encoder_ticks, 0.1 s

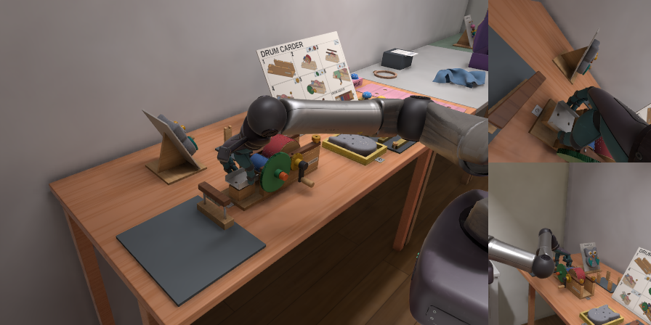R joints 48 102 95 105 40 -90 -125, 596 -16 63, -3 -25 -97, 99 -11 0, 48, tips 15 15 124, 24 77 125, 7 77 125, -10 43 56, -22 42 51. Torso joints 711. Base. Camera 99 561 556, 55 -65 -52, -76 -65 0
2591,3214,3125,3239,2506,1026,622,48,15,15,124,24,77,125,7,77,125,-10,43,56,-22,42,51,711,0,0,2048

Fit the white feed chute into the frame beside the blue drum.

2592,3214,3125,3238,2506,1027,622,33,17,31,122,23,69,124,6,68,122,-10,43,56,-21,42,51,711,0,0,2048
